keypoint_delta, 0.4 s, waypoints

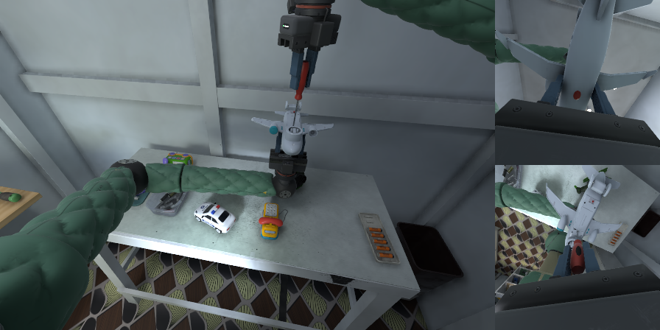R 118 143 464, 0 100 3, 88 -1 47, 22. L 123 289 487, 0 -100 -1, -99 0 16, 51. Base. Head 9 39. Camera 684, 0 64 77, 100 0 0

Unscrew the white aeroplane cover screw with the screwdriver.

R501494499516500517483501482 L499498500511499499491499502 B500500500 E502497
